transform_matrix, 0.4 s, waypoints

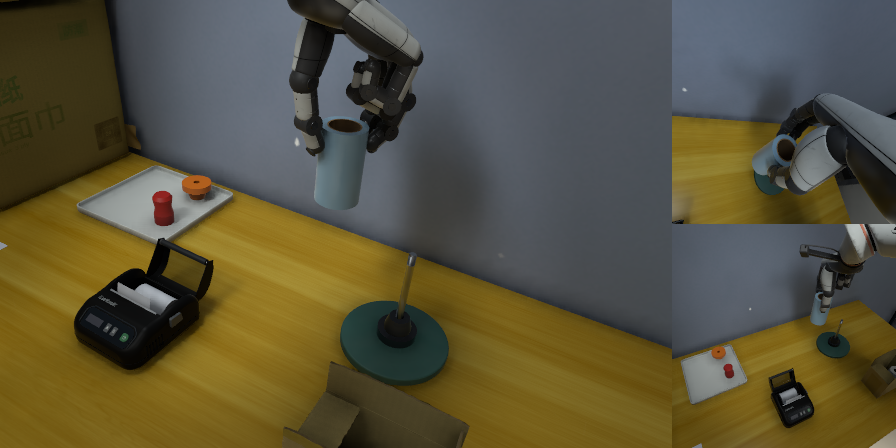R 670 114 1024, -1 1 -100, 97 -23 -1, 49, tips 22 32 176, 33 103 177, 9 103 177, -14 60 80, -31 59 72. Camera 260 -281 1262, 61 58 -54, 73 -68 10
matrix: 0.230 0.973 -0.008 0.670 0.973 -0.230 0.011 0.114 0.009 -0.010 -1.000 1.024; gripper: 0.049; thumb: 0.022 0.032 0.176; index: 0.033 0.103 0.177; middle: 0.009 0.103 0.177; ring: -0.014 0.060 0.080; little: -0.031 0.059 0.072

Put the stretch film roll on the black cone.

matrix: 0.345 0.939 0.001 0.698 0.938 -0.345 0.005 -0.002 0.005 0.000 -1.000 1.013; gripper: 0.035; thumb: 0.024 0.060 0.169; index: 0.032 0.088 0.174; middle: 0.008 0.089 0.173; ring: -0.014 0.060 0.079; little: -0.030 0.059 0.072
